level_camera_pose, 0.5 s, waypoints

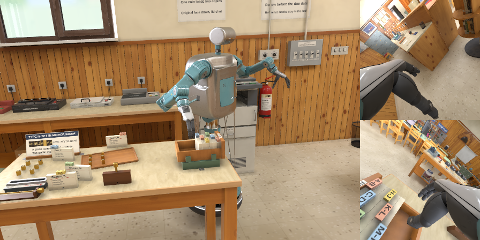R 34 455 1241, 9 100 1, 9 0 -100, 62, tips 15 10 124, 21 87 126, 4 87 125. L 779 411 2089, 0 100 0, -99 0 13, 96, tips 15 12 123, 21 -106 124, 4 -106 125. Base. Camera 631, -1 30 96, 100 5 0
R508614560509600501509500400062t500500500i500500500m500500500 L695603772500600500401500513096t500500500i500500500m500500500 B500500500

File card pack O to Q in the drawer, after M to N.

R504623548501600500507500400038t500511500i500486500m500487500
